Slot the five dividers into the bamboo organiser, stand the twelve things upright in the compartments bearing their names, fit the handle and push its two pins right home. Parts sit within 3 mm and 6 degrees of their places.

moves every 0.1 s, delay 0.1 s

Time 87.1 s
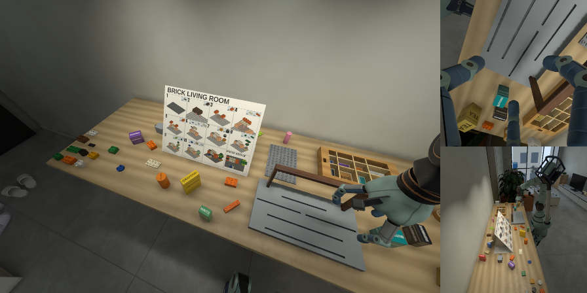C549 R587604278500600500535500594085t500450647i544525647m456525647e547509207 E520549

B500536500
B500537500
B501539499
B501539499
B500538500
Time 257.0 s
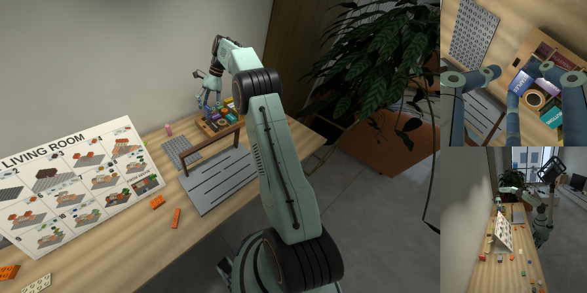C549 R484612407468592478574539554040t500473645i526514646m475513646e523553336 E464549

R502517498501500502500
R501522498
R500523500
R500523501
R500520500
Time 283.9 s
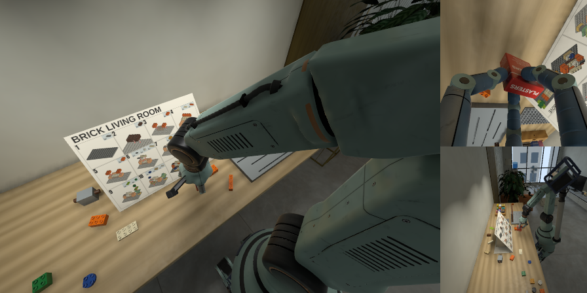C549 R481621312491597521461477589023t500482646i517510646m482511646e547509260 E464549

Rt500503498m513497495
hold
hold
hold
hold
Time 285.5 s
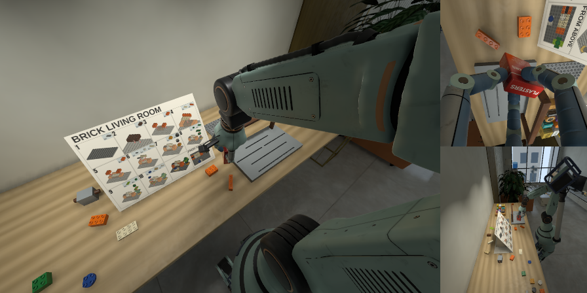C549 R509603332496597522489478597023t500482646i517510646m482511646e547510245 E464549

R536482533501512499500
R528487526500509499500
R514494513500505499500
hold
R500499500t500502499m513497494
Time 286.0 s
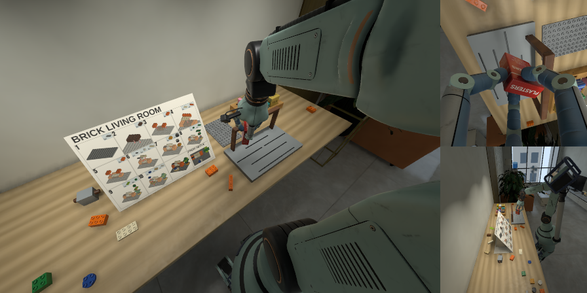C549 R525595345500598522507478597023t500482646i517510646m482511646e539510249 E464549

R500499500501500499500
Ri486496493
hold
hold
B500498500
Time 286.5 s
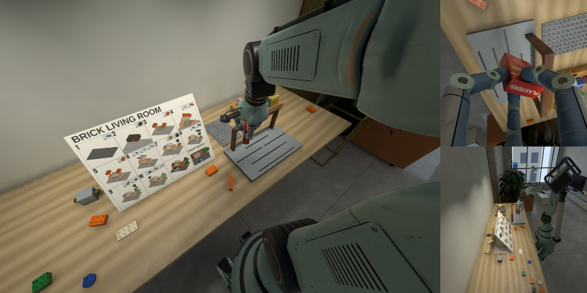C549 R525594346501597523507477597023t500482646i517510646m482511646e540510249 E464549

B500494500
B500490500
B500486500
B499481500
B499477500
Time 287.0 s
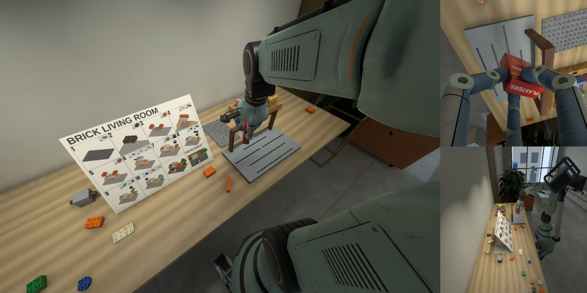C549 R525594346502597523507477597023t500482646i517510646m482511646e540510249 E464549

B500475499
B500472499
B499469500
B499467500
B499465499
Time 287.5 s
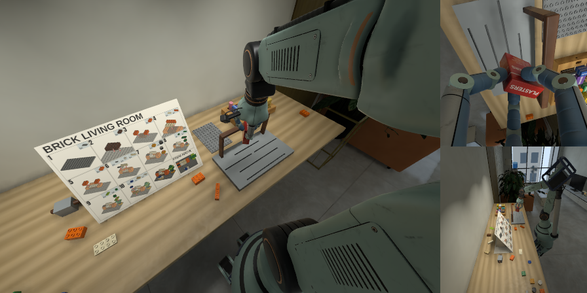C549 R525594346502597523507477597023t500482646i517510646m482511646e540510249 E464549

B500463499
B500463500
B499464500
B499463499
R500500499 B499463499
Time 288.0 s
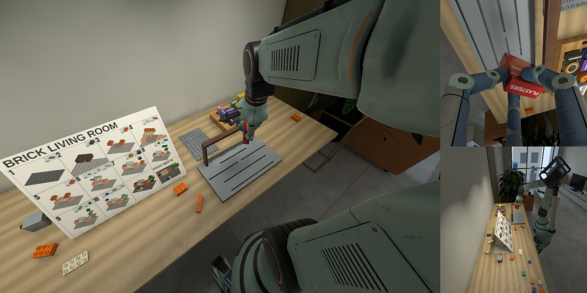C549 R525595345502597523507477597023t500482646i517510646m482511646e540510248 E464549

Ri486497494 B499464500
B500466500
B500469499
B499471499
B499473500
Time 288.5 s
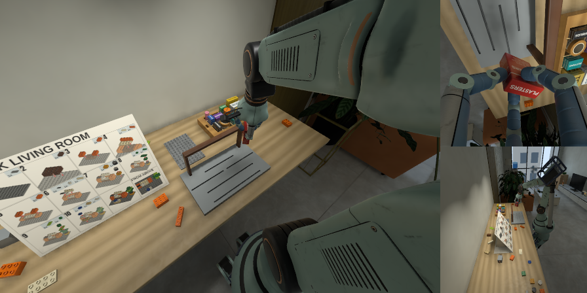C549 R525595346501597523507477597023t500482646i517510646m482511646e539510249 E464549

B500476500
B500479500
B500483500
B500488500
B500492500
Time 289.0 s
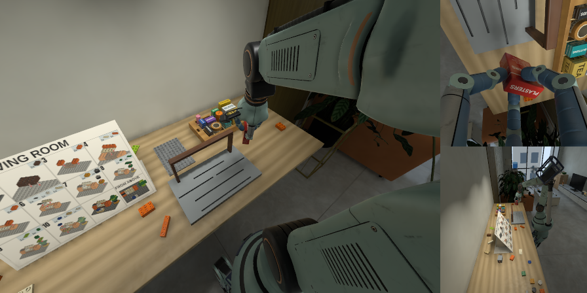C549 R525595346501597523507477597023t500482646i517510646m482511646e539510248 E464549

hold
hold
hold
hold
hold
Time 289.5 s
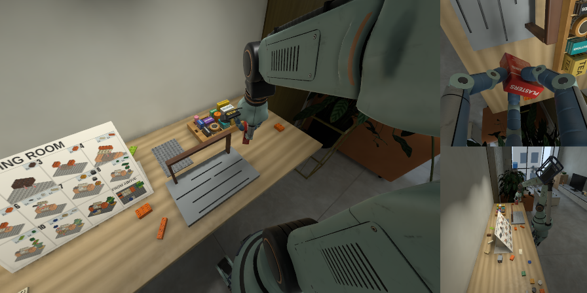C549 R525595346502597523507477597023t500482646i517510646m482511646e540510249 E464549

R499499502
R493493508500499500500
R487487517
R484486529500498500500
R485490538500496500500
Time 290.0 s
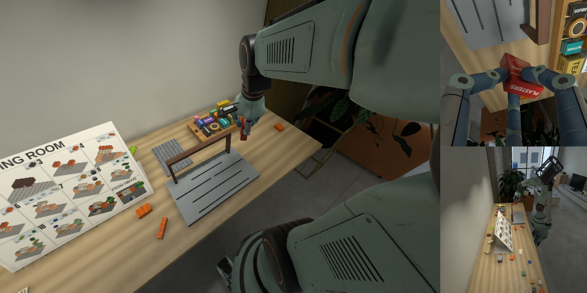C549 R522591350501597523506477597023t500482646i517510646m482511646e539509253 E464549

R495505539500496501500
R507521535501496501500
R518533528501496501500
R525540522501497500500
R528543518501497500500
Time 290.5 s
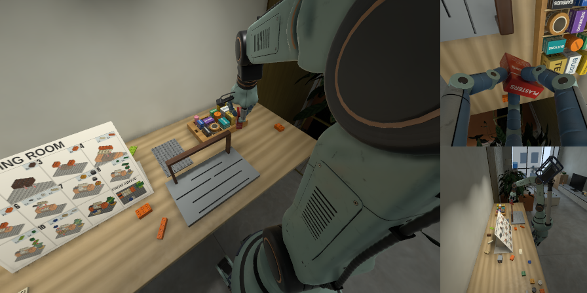C549 R522597368499597523499477597023t500482646i517510646m482511646e535510272 E464549

R528543516501497500500
R526540512501498500500
R524538509501498500500
R519530506
R514521504501499500500
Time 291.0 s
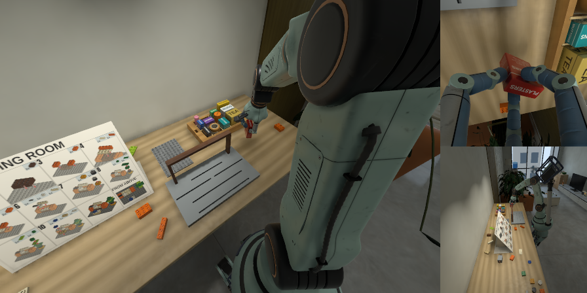C549 R536620377497597523494477597023t500482646i517510646m482511646e536514288 E464549

R507512501
hold
hold
hold
R500507500499500499500
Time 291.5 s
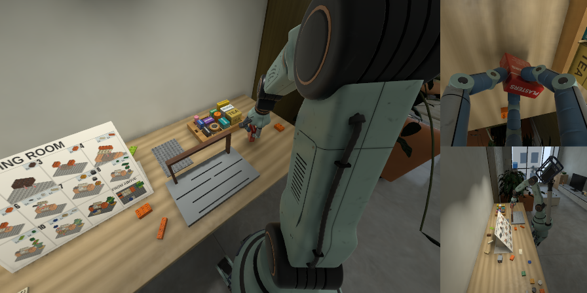C549 R539626378497597524493476597023t500482646i517510646m482511646e537515291 E464549

R501514500498501499500
R501516500
R500514500
R500510500
R500507500i489498496m510497496
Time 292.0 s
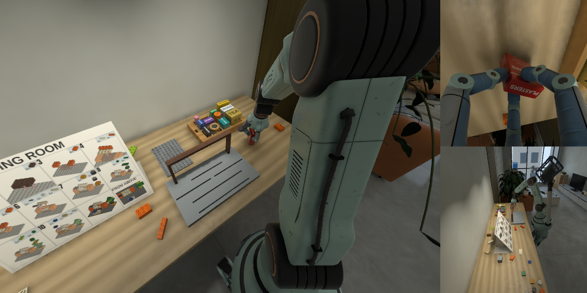C549 R540632378498598522494478597023t500482646i517510646m482511646e536517295 E464549

R500504500t500501500i496499499m503499499
Rt500499500i501501500m499501500
Rt500496500i503502500m497502500
Rt500494500i504502500m496503500
Rt500488500i510506500m490506500
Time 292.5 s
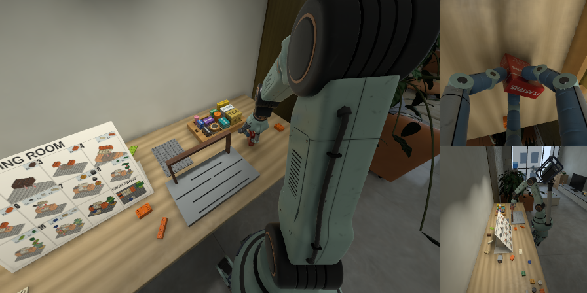C549 R540634378498597522494478597027t500481646i519511646m480512646e536517297 E464549

Ri508505500m493504500
hold
Ri502501500m499500500
Rt500499501
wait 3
R500490498
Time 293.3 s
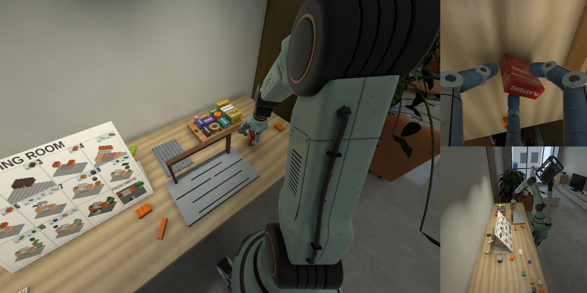C549 R540634378498598522494478597048t500468647i528516646m472516646e536518297 E464549

R501480496t500498500i502501501m498501501
R501477496
R501479499499502500500i502501500m498501500
R500487502498511500500
R500495503497521500500
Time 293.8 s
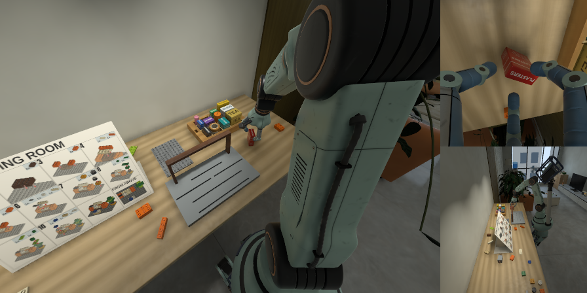C549 R540625377498598522495478597052t500466647i529517647m471517647e536515291 E464549

R500499503496528501500
R500499504495531501500
R500500504495533501500
R501501505496534502500
R501500505496534503500
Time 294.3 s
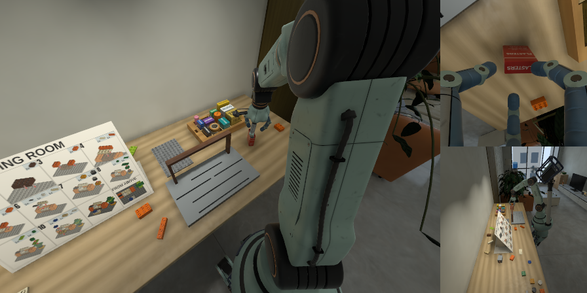C549 R540623378506599513545486588053t500466647i530517646m470517646e535517295 E464549

R501500505496533503500
R501501506497533503500
R501501505498533504500
R501500505498533504500
R501500504498531504500
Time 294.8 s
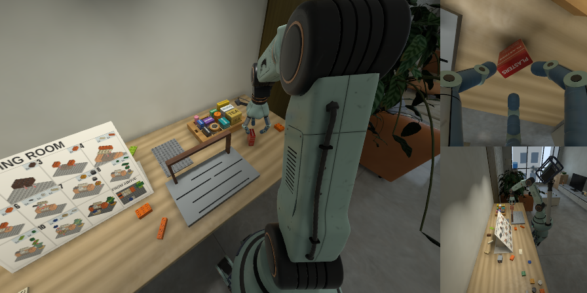C549 R541624381504600503589495545053t500466647i530517646m470517646e536520302 E464549

R501500503499524503500
R501501502500517502500
R500501501500509501500
R500500501
hold
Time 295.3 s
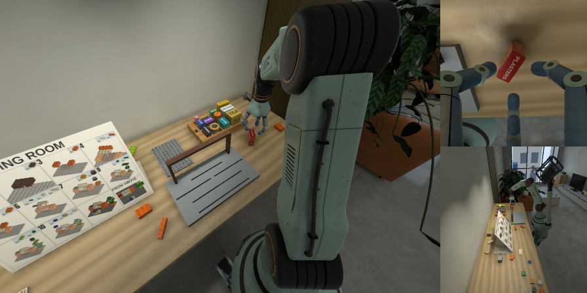C549 R541624382500600500600500506053t500466647i530517646m470517646e537521305 E464549

hold
R500508500
R501516501
R501518501
R501516500
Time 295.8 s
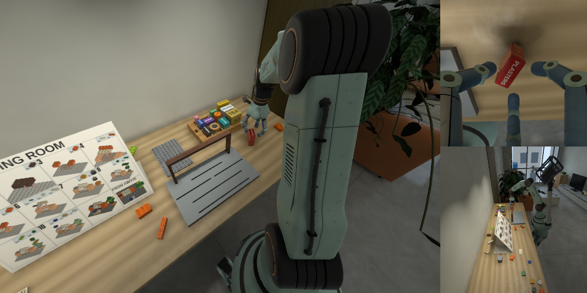C549 R541628382500600500600500506053t500466647i530517646m470517646e537522306 E464549

R500509500
hold
hold
R500500500t500506500i495497500m505497500
Rt500513500i490494500m510494500
Ri490494500m510494500
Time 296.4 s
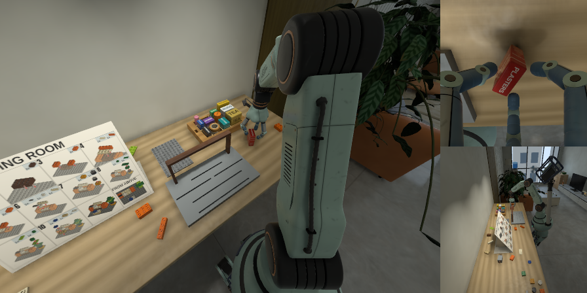C549 R541632382500600500600500506047t500469647i528516647m472516646e537524308 E464549

Rt500506500i496498500m504498500
Rt500500499i501500500m505497500
Rt500505498i496497498m503497498
Rt500509497i492494497m507495497
Rt500512496i488493495m510493495
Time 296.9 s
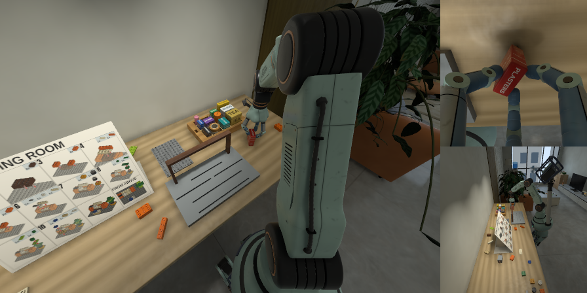C549 R541632382500600500600500506032t500476647i521513646m480512646e537524308 E464549

Ri491493496
Ri494493497m506493497
Ri497493498
Ri498493498m503493498
hold
R500498500i498492498m502492498
R500488500i495494497m505494497
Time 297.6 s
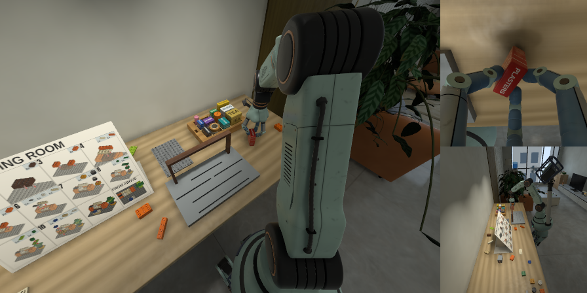C549 R541632382500600500600500506026t500477647i516512645m485512645e537524308 E464549

R500475500
R497461501
R493454503500501500500
R486456507500506501500
R479463511500512501500
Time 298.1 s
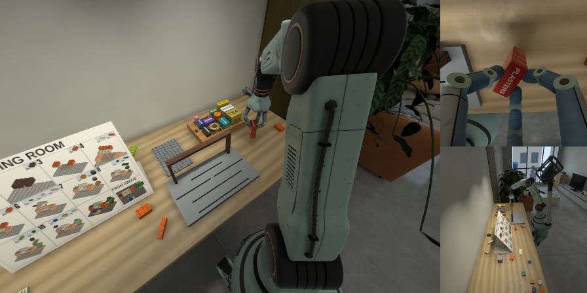C549 R540616383500600501600500506025t500477647i515512645m485512645e537520302 E464549

R471471516499516501500
R466477519499518501500
R463483520500518501500
R462487520500518501500
R462491519501518501500
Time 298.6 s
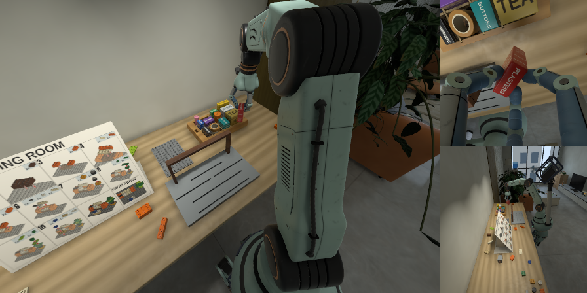C549 R524600392499600500597501476025t500477647i515512645m485512645e533523306 E464549

R462495520501519501500
R462500520501519501500
R462505521501519501500
R462510520501518501500
R461514520501518501500
